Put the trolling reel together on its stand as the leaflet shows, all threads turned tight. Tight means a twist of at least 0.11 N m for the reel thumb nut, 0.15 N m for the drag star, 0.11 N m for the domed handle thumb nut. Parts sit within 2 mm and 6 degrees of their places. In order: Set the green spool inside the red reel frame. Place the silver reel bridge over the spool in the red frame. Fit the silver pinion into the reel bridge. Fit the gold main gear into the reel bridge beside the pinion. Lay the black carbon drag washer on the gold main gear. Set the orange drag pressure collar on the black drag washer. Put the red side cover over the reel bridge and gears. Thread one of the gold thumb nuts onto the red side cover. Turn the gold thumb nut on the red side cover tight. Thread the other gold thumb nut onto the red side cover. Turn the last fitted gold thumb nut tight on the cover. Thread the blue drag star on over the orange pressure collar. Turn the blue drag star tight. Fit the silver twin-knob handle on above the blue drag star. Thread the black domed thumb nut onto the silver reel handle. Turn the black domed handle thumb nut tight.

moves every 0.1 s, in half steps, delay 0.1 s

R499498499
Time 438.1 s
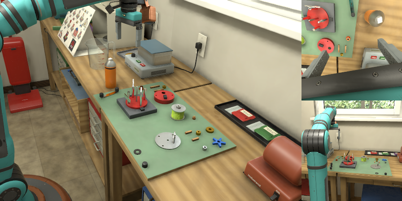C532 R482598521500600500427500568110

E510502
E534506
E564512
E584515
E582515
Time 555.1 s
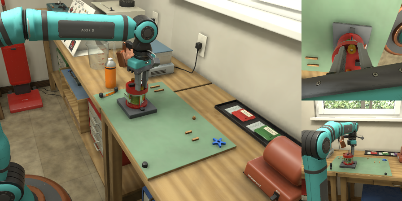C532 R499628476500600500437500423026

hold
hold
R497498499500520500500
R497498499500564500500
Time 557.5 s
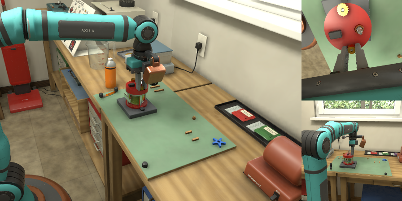C532 R499628476500600500591500542016

R498498501500652500500
R498498500500652500500
R498498500500652500500
R498498501500640500500
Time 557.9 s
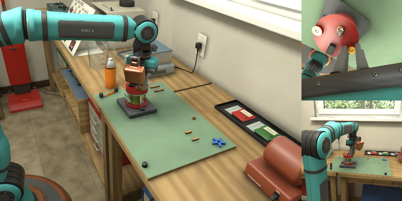C532 R499628476500600500593500464016

R498498501500600500500
hold
hold
hold
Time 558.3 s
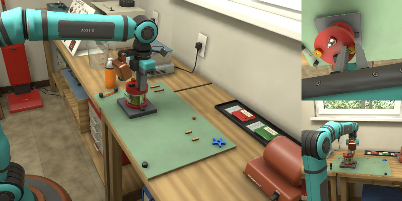C532 R499628476500600500554500416016

hold
hold
R497498501500500500510
hold
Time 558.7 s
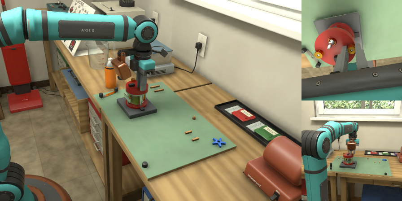C532 R499628476500600500553500415016

hold
hold
R498496499500486500500
R498496499500446500500
R498498499500402500500
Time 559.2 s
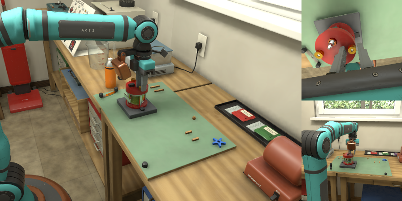C532 R499628477500600500554500416026

R498498499500370500500
R497498500500354500500
R497496500500350500500
R497496499500348500500
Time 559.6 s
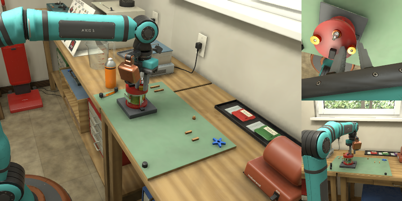C532 R499628476500600500591500458026

R498496498500348500500
R496498500500348500500
R496498499500348500500
R496498500500348500500
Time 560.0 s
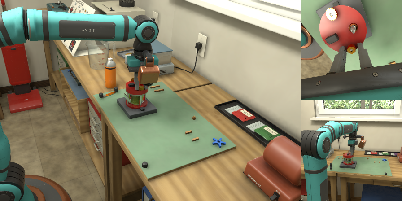C532 R499628476500600500589500546026

R497498501501348498500
R497498500501348499500
R497498499502346499500
R497496499500346500500
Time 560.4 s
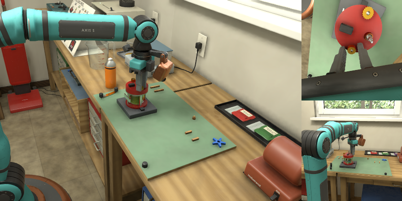C532 R499628477500600500527500596026

R498496498500348500500
R498498500500348500500
R498498500500348500500
R498498499500348500500
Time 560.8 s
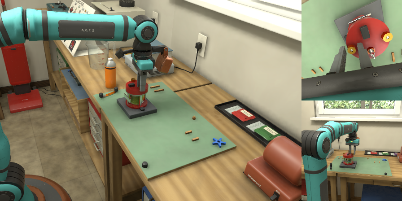C532 R499628476500600500458500591026

R498498499500348500500
R497498500500348500500
R497498499500348500500
R498496501500348500500
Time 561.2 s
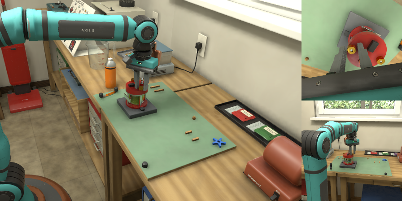C532 R499628476500600500405500531026

R498496500500348502500
R498498500500348502500
R498498499500354500500
R498498499500392500500
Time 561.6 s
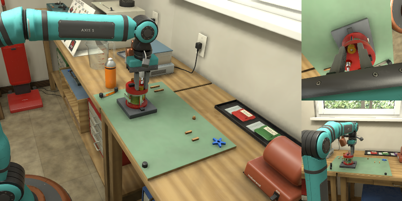C532 R499628477500600500412500453026

R497496500500436500474
R497498500
hold
hold
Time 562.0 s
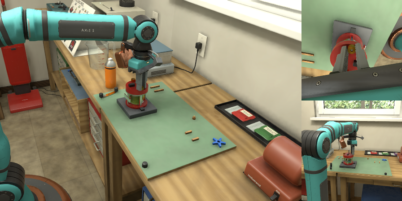C532 R499628476500600500443500418017

R497498499500508500500
R497498499500546500500
R497498499500590500500
R497498500500626500500
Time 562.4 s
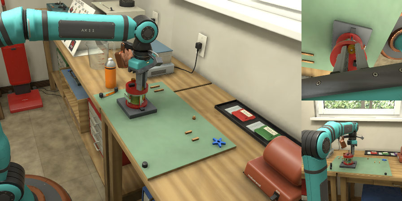C532 R499628476500600500439500421016

R497498500500642500500
R497498500500648500500
R498498499500650500500
R498498500500652500500
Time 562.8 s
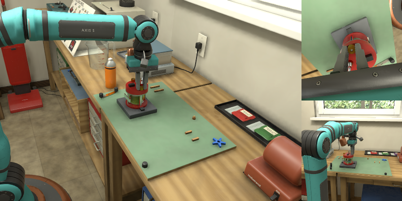C532 R499628476500600500402500478016

R498498500500652500500
R498498500500652498500
R497498499499652498500
R497498499499652498500
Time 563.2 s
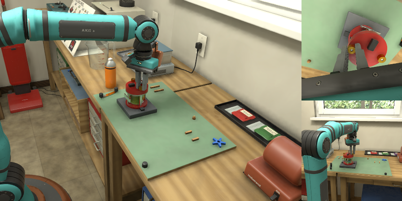C532 R499628476500600500417500555016

R497498500499652499500
R497498501500654500500
R498498499500654500500
R498498500500652500500
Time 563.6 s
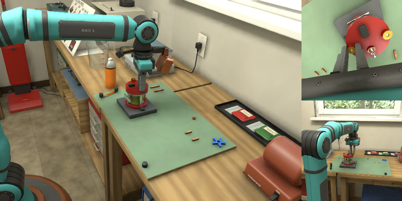C532 R499628476500600500483500599016

R498498500500652500500
R498498500500652500500
R497498499500652500500
R497498500500652500500
